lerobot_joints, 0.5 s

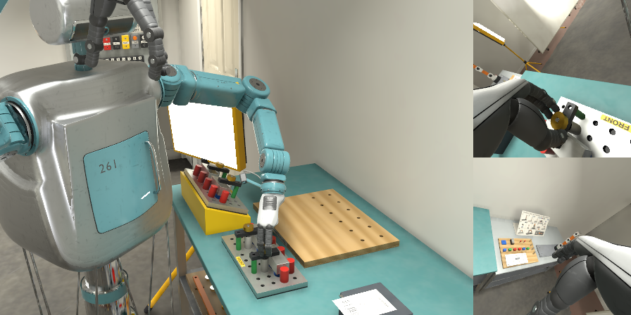R joints 126 40 -61 77 81 -115 34, 452 -281 661, 0 0 -100, 100 0 0, 96, tips 15 -12 123, 21 106 124, 4 106 125. L joints 61 68 -91 113 80 -32 -23, 367 233 92, 0 1 -100, -44 90 1, 30, tips 15 -24 124, 24 -70 126, 6 -69 125. Torso joints 442. Base. Camera 896 -704 767, -51 78 -37, 84 54 -2
{"right_j1.pos": 125.7, "right_j2.pos": 40.0, "right_j3.pos": -61.0, "right_j4.pos": 77.0, "right_j5.pos": 80.6, "right_j6.pos": -114.9, "right_j7.pos": 34.2, "right_grip.pos": 100, "right_thumb_x.pos": 15.0, "right_thumb_y.pos": -12.0, "right_thumb_z.pos": 123.1, "right_index_x.pos": 21.2, "right_index_y.pos": 105.6, "right_index_z.pos": 124.3, "right_middle_x.pos": 4.0, "right_middle_y.pos": 106.3, "right_middle_z.pos": 125.3, "left_j1.pos": 60.7, "left_j2.pos": 67.9, "left_j3.pos": -91.4, "left_j4.pos": 113.3, "left_j5.pos": 79.9, "left_j6.pos": -32.3, "left_j7.pos": -23.4, "left_grip.pos": 32, "left_thumb_x.pos": 14.8, "left_thumb_y.pos": -24.5, "left_thumb_z.pos": 123.9, "left_index_x.pos": 23.7, "left_index_y.pos": -70.0, "left_index_z.pos": 125.8, "left_middle_x.pos": 5.6, "left_middle_y.pos": -69.4, "left_middle_z.pos": 125.4, "t1.pos": 441.9, "forward.pos": 0.0, "left.pos": 0.0, "turn_left.pos": 0.0}

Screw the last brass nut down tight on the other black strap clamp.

{"right_j1.pos": 125.8, "right_j2.pos": 39.9, "right_j3.pos": -61.1, "right_j4.pos": 76.8, "right_j5.pos": 80.5, "right_j6.pos": -115.0, "right_j7.pos": 34.1, "right_grip.pos": 100, "right_thumb_x.pos": 15.0, "right_thumb_y.pos": -12.0, "right_thumb_z.pos": 123.1, "right_index_x.pos": 21.2, "right_index_y.pos": 105.6, "right_index_z.pos": 124.3, "right_middle_x.pos": 4.0, "right_middle_y.pos": 106.3, "right_middle_z.pos": 125.3, "left_j1.pos": 50.3, "left_j2.pos": 69.7, "left_j3.pos": -82.4, "left_j4.pos": 120.1, "left_j5.pos": 51.2, "left_j6.pos": -33.6, "left_j7.pos": 13.9, "left_grip.pos": 31, "left_thumb_x.pos": 14.1, "left_thumb_y.pos": -24.2, "left_thumb_z.pos": 123.9, "left_index_x.pos": 23.7, "left_index_y.pos": -69.5, "left_index_z.pos": 125.8, "left_middle_x.pos": 6.6, "left_middle_y.pos": -69.5, "left_middle_z.pos": 125.5, "t1.pos": 441.0, "forward.pos": 0.1, "left.pos": 0.0, "turn_left.pos": 0.0}
